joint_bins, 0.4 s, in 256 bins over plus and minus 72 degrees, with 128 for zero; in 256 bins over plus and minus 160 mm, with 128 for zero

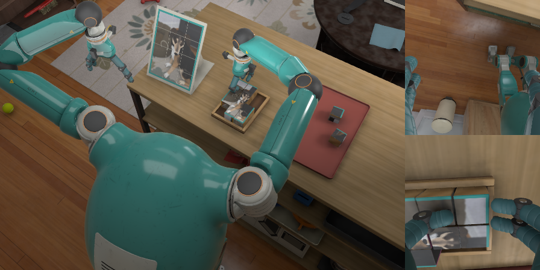R joints 121 36 -91 74 -78 79 -107, 571 -9 48, 1 0 -100, 98 -18 1, 41, tips 0 -30 130, 12 28 131, -12 28 131. L joints 122 117 -63 131 -55 104 -42, 306 346 244, 0 0 -100, 0 -100 0, 126, tips 0 75 145, 12 -74 147, -12 -74 147. Torso joints 387. Base. Camera -295 -320 1191, 45 26 -85, 43 -90 -5

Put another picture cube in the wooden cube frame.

129 129 128 129 128 129 128 86 128 128 128 128 128 128 128 128 128 128 128 128 128 128 128 128 255 128 128 128 128 128 128 128 128 128 128 128 128 128
